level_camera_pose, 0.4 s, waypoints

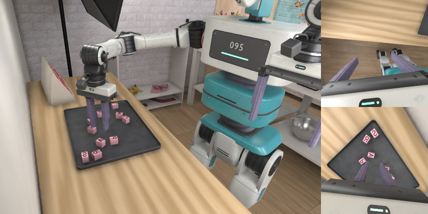R -195 459 685, 1 100 1, -93 0 36, 42. L 304 276 442, 0 100 0, -68 0 73, 128. Base. Camera 530, 3 48 88, 100 -6 0
R451615421501600501407500536042 L576569361500600500432500573128 B500500500

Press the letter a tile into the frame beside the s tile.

R453619413500600500409500542042
